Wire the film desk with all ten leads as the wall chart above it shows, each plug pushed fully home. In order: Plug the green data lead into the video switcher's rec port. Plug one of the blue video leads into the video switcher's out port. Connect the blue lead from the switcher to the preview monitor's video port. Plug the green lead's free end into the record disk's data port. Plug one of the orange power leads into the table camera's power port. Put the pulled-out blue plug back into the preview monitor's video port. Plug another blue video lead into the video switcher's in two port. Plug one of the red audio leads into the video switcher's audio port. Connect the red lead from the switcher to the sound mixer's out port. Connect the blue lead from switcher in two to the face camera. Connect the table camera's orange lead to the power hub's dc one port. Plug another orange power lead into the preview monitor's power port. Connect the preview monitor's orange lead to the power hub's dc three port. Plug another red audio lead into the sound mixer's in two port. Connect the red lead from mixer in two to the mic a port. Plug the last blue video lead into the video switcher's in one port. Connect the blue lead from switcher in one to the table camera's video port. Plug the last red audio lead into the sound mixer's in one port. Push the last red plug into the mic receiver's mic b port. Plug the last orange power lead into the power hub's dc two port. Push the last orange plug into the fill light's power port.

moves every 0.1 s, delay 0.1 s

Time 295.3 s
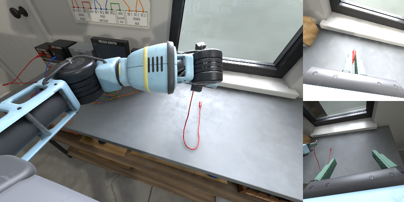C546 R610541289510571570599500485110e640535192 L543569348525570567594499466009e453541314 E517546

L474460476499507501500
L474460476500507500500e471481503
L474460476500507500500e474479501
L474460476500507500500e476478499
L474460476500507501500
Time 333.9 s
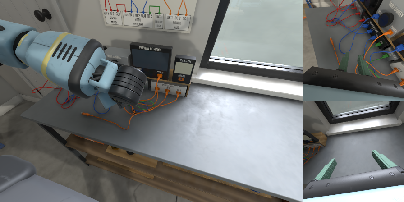C546 R610541289510571570599500485110e640535192 L459581334450571550570498572026e413516309 E517546

L453510494500471500500e477509495
L454517495500473500500e477515495
L460525498500480500500e479515495
L469531500499486500500
L480529502500493500500
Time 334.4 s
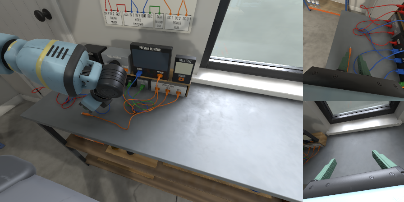C546 R610541289510571570599500485110e640535192 L434593332433571521528498596026e402523307 E517546

L489523502
L495512501
hold
L501500500500500500500
hold
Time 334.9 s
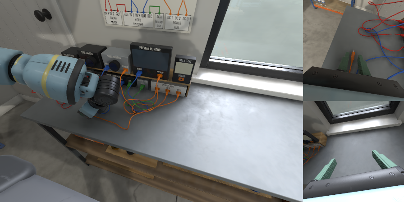C546 R610541289510571570599500485110e640535192 L431599333432571520527498596026e400527307 E517546

L501501500
L501503500499499500500
L501505500498499501500
L500506500
L499506500
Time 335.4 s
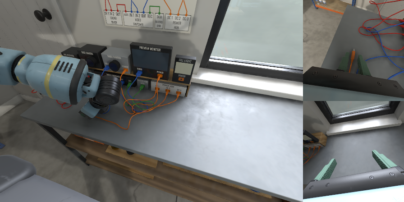C546 R610541289510571570599500485110e640535192 L431601333431570518526500597026e402528308 E517546

L499505500
L499505500
L498505501
L497505501
L496504501
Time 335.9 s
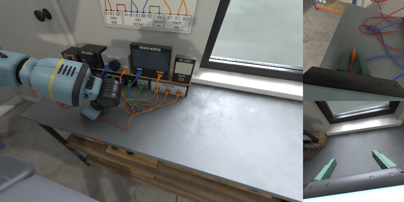C546 R610541289510571570599500485110e640535192 L431603333431570518526500597026e401530308 E517546

L496504501
L496504501
L500500500
hold
hold
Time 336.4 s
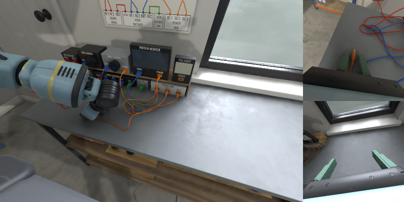C546 R610541289510571570599500485110e640535192 L430604333431571518526500597026e401530307 E517546

hold
hold
hold
L500500500500500500473
hold
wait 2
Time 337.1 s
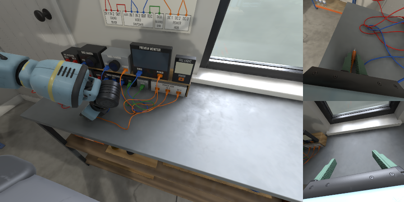C546 R610541289510571570599500485110e640535192 L430604333431571518526500597010e401530307 E517546

L501498500
L502487500
L505474499
L512464499500502500500
L519459500500506500500e507478499
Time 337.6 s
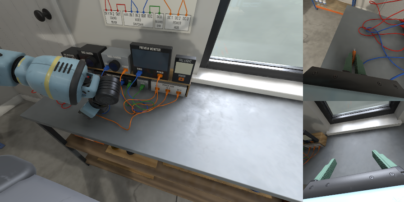C546 R610541289510571570599500485110e640535192 L433594333432571519527500596009e401526307 E517546

L531463503500513500500e518478503
L542472505500519500500e526481506
L549483507500523500500e531487508
L550492508500524500500e532492508
L551496508500525500500e531493507
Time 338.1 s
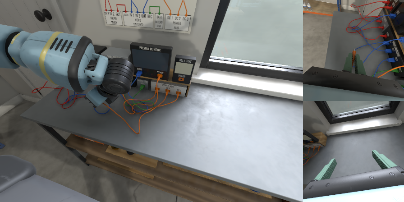C546 R610541289510571570599500485110e640535192 L452581335441571539555500584009e414517310 E517546

L552497508500525500500e529495506
L552497507500525500500e527494504
L553496507500526499500e524493502
L553496507500526499500e523494501
L553496506500526500500
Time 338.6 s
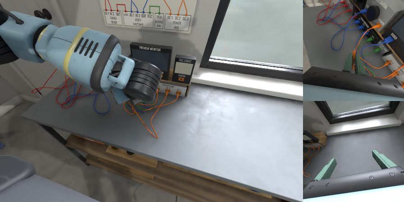C546 R610541289510571570599500485110e640535192 L483579340468571563589500545009e429514312 E517546

L553496506500526500500
L553496506500525499500
L553497505500525499500e517499500
L553497505500526499500e517498499
L552498508500525500500e515501500
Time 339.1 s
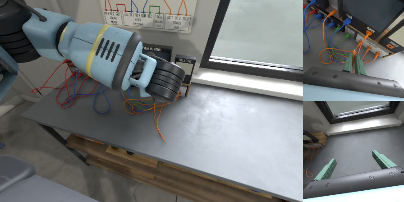C546 R610541289510571570599500485110e640535192 L512577343501571571600500499009e440513312 E517546

L550499512500523500500e516506501
L540503518500517499500e513510502
L529506523500511499500e509510502
L517507522500506499500
L508506518
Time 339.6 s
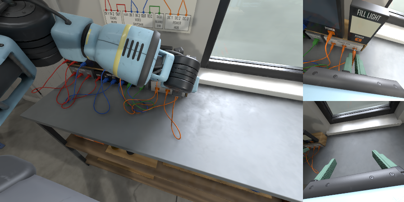C546 R610541289510571570599500485110e640535192 L531578351520571568596500472009e447517312 E517546

L502504510
hold
hold
hold
hold
L500499502499500500500
